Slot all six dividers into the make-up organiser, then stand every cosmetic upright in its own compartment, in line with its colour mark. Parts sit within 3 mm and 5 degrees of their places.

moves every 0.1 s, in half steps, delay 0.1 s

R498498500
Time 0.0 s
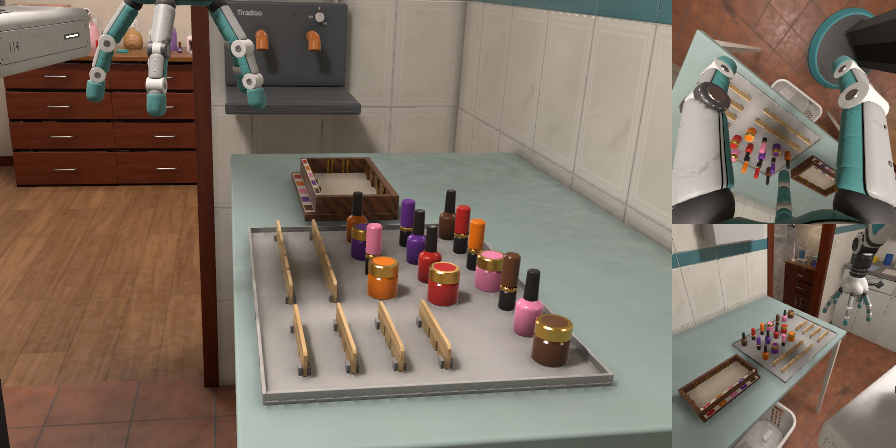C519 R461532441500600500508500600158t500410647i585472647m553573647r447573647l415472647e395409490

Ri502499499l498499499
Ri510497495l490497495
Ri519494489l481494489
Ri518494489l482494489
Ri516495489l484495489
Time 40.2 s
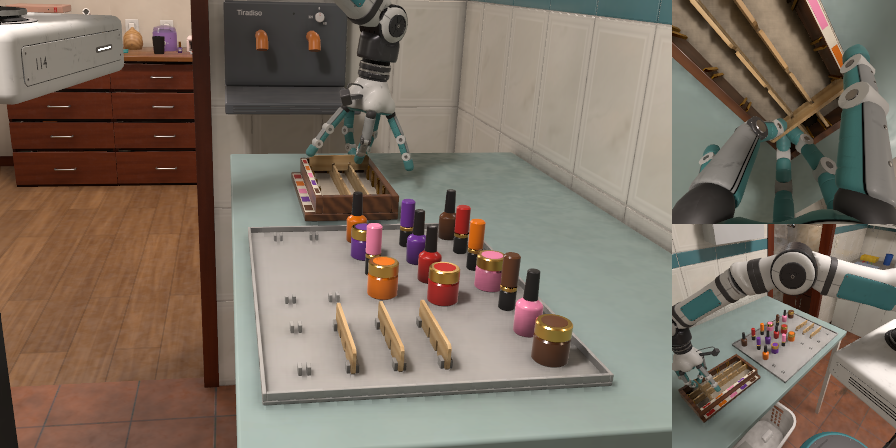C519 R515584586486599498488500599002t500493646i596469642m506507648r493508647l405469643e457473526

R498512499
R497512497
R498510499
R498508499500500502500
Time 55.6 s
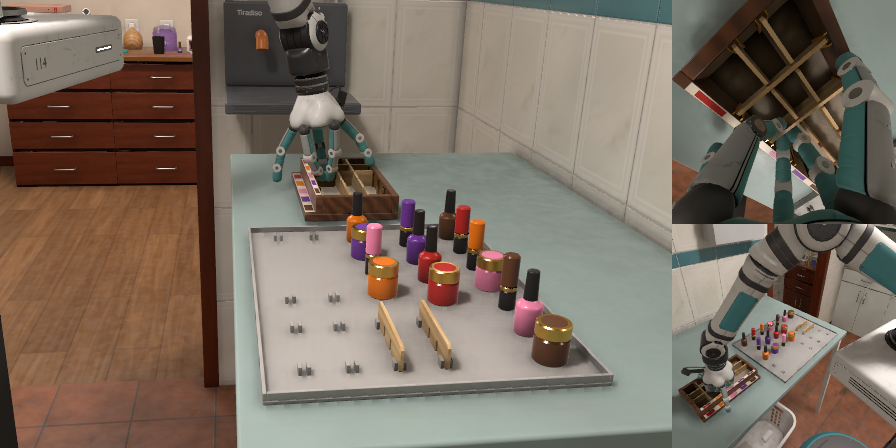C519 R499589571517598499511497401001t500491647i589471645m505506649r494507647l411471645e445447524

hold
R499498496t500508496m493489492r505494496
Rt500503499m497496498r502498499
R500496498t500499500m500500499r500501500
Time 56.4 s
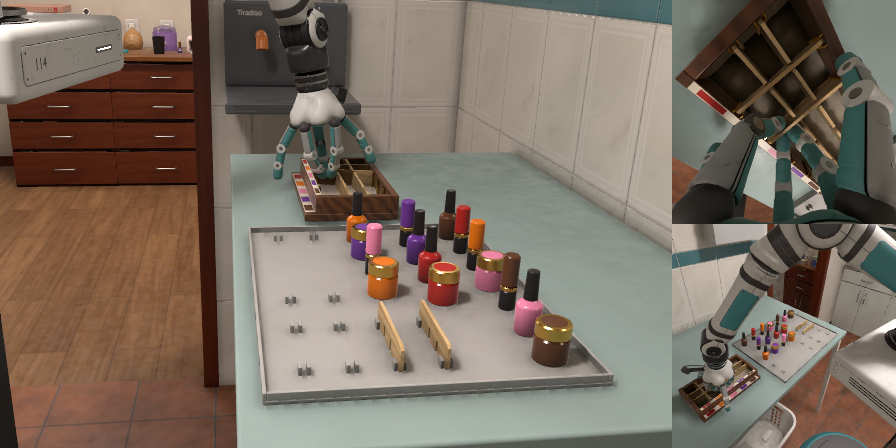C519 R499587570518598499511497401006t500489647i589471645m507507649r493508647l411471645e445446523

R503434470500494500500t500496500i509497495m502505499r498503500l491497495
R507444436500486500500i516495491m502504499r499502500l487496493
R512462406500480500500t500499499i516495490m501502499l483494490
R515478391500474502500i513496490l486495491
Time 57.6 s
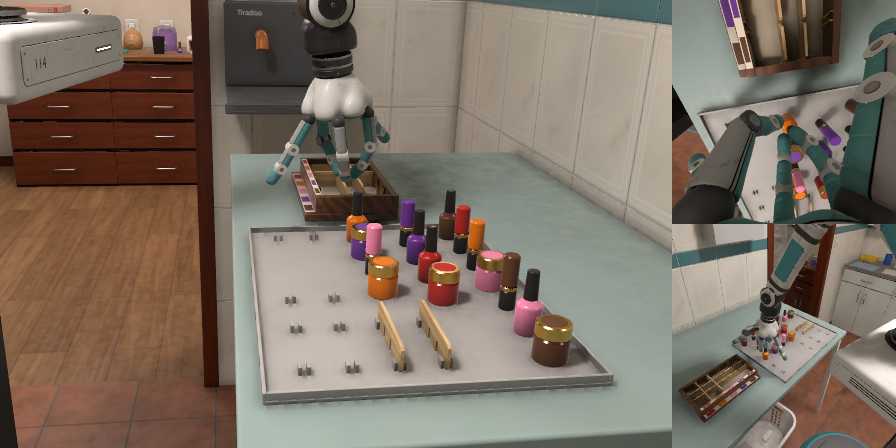C519 R508573512513599510562499422012t500486647i613464629m509511647r492511646l391465633e448425489

R514498388498460500500
R514498388498460500500
R514498388498460500500
R514500388498460500500
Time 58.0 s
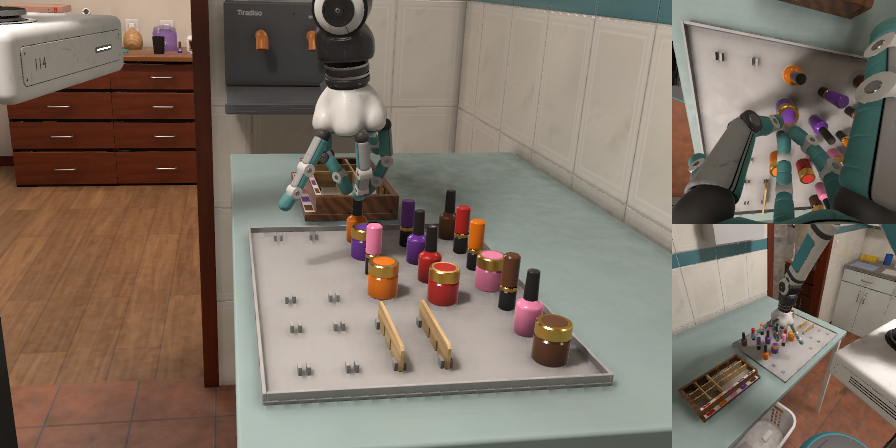C519 R511573488510599512582499443012t500486647i613464629m509511647r492511646l391465633e451424476

R514500388498462500500
R516498387498462500500
R514498388498464500500m499500500
R514498388499464502500
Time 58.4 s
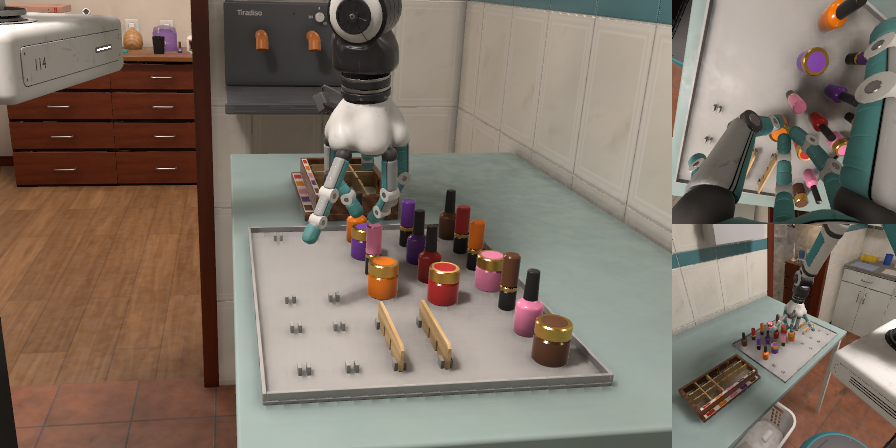C519 R514573464505599514595499469012t500486647i613464629m509511647r492511646l391465633e453426462

R514500389499466502500
R516502389498468500500
R514506389498470499500
R512512390498472500500
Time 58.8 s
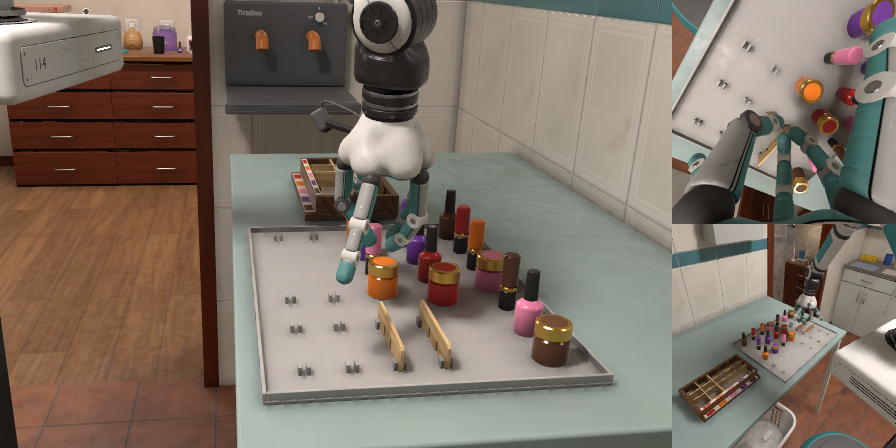C519 R518573439501599515600500494012t500486647i613464629m508511647r492511646l391465633e456431450

R513518394498474500500
R511526411498478500500
R509532434498486499500
R504530464498492499500
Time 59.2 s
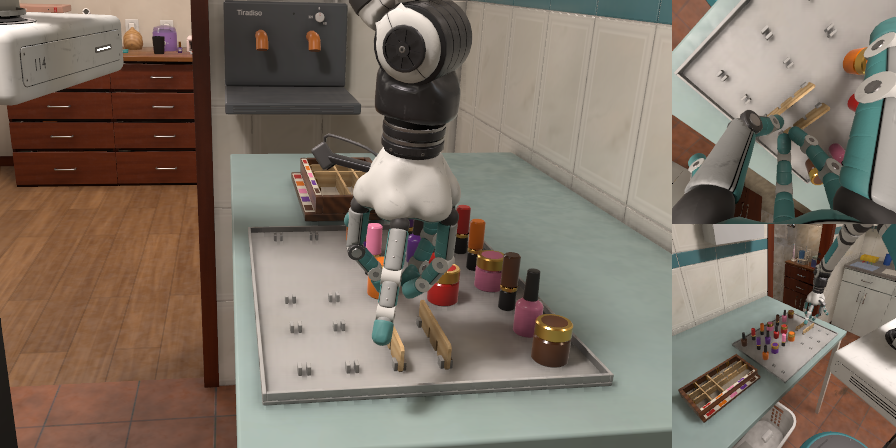C519 R521578418498599514599501512012t500486647i613464629m508511647r492511646l391465633e459439438

R501522485
R499510496
R498502499500500500500
hold
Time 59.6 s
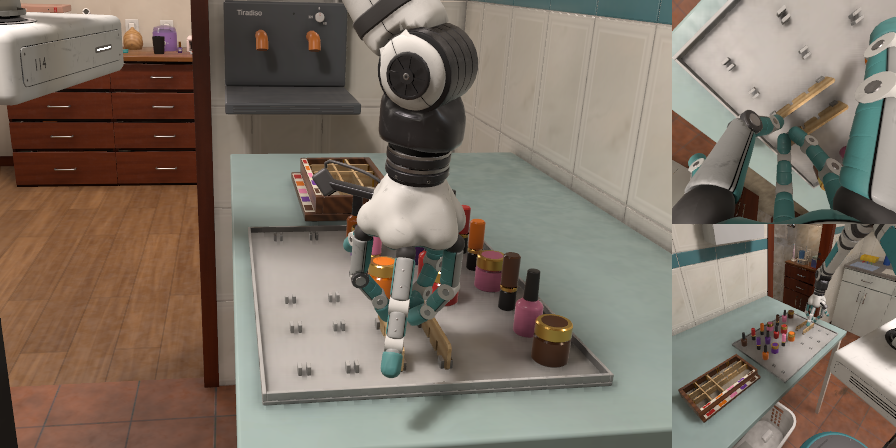C519 R521583415498599513599500514012t500486647i613464629m508511647r492511646l391465633e461444435

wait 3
R499498502
hold
R499498502
hold
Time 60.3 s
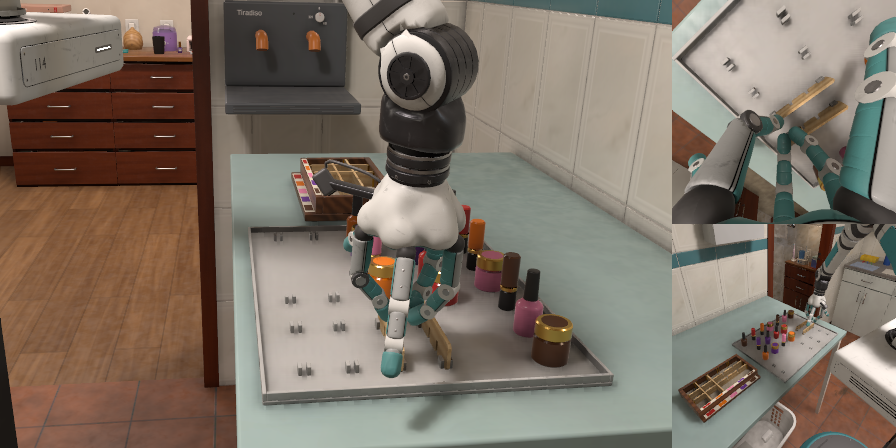C519 R521582415498599514599500514012t500486647i613464629m508511647r492511646l391465633e461444435

hold
hold
R496508501t500498500m501501500r499501500
R496520501
R496530501
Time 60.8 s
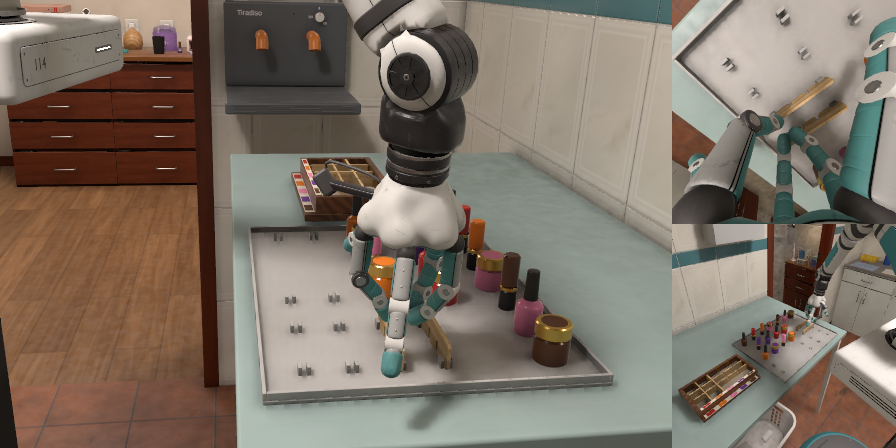C519 R521584415497599514599501514013t500485647i613464629m508512646r492512646l391465633e462446435

R496534501
R496528501
R498518500
hold
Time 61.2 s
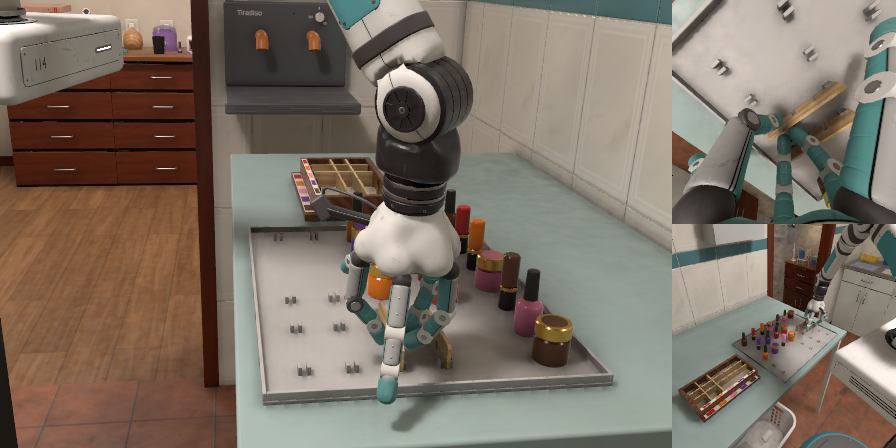C519 R521590415497599514599501515015t500484647i613464629m509512647r491512646l391465633e464449434

hold
hold
hold
Rt500504500m498497500r502497500
Rt500505500m497496500r502496500
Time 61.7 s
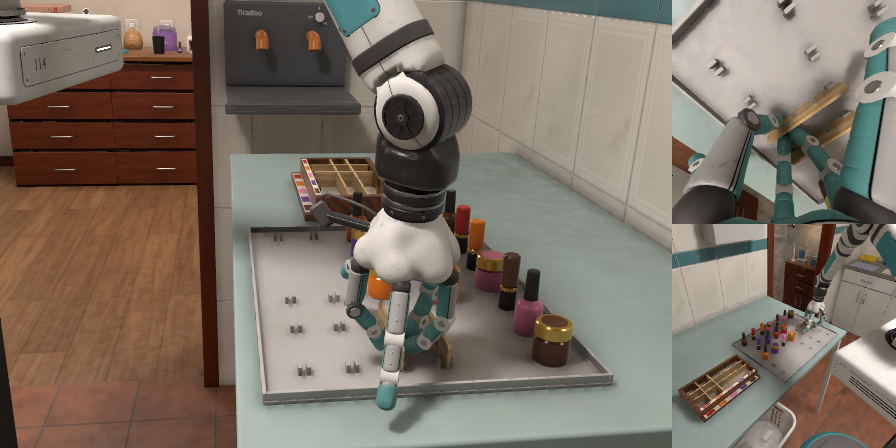C519 R521591415498599514599501514015t500484647i613464629m509512647r491512646l391465633e464450434

Rt500505500m497496500r503496500
Rt500505500m497496500r503496500
Rt500505500m497495500r504496500
Rm495494502r505495502
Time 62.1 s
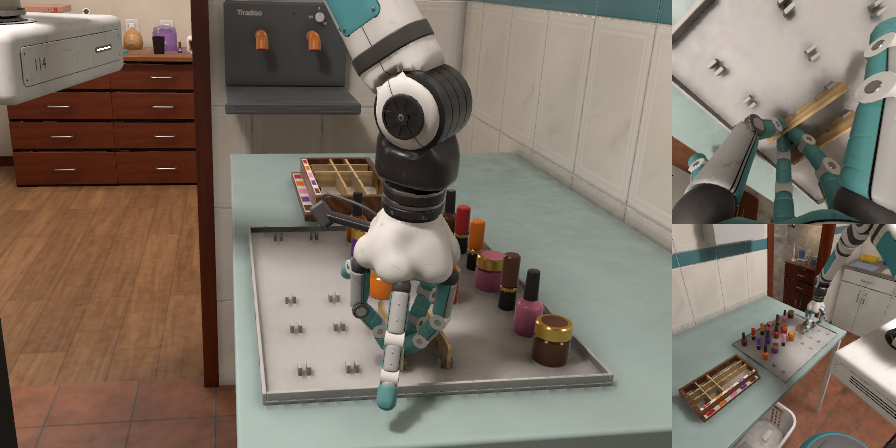C519 R521591415498599514599500514005t500490647i613464629m507509648r493509647l391465633e464450434

Rt500503498m497497498r503497498
Rt500507495i496501504m494493493r505494494l499499499
Rt500511492i494502505m493491489r507491490l502500502
Rl505501504
